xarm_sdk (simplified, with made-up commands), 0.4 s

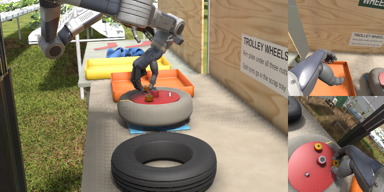R 416 -27 114, 0 0 -100, -96 -27 0, 19, tips 15 31 124, 24 64 125, 6 65 125, -10 43 56, -22 42 50. L 463 295 239, 23 -64 -73, -96 -27 -6, 63, tips 15 -8 124, 21 -86 125, 4 -86 125, -12 -87 122, -28 -89 109. Base. Camera 285 -1257 457, 9 95 -29, 99 -11 -3
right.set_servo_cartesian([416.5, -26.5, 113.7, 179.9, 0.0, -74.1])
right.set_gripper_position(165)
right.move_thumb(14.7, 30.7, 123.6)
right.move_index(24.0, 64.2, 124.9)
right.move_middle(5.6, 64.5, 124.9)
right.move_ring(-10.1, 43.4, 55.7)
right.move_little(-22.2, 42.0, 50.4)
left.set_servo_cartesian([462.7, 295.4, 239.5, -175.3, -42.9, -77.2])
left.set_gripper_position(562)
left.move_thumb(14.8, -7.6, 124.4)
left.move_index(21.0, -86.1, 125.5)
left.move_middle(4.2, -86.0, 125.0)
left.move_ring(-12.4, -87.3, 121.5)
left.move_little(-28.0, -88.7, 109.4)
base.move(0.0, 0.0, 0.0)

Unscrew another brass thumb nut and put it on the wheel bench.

right.set_servo_cartesian([409.4, -21.7, 133.2, 179.8, -0.1, -80.6])
right.set_gripper_position(34)
right.move_thumb(17.2, 57.6, 113.4)
right.move_index(21.8, 50.1, 120.7)
right.move_middle(5.4, 51.1, 119.3)
right.move_ring(-10.3, 43.6, 55.6)
right.move_little(-21.8, 42.0, 50.3)
left.set_gripper_position(565)
left.move_thumb(15.1, -7.4, 124.3)
left.move_index(21.0, -86.0, 125.4)
left.move_middle(4.2, -85.7, 125.0)
left.move_little(-28.0, -88.7, 109.5)
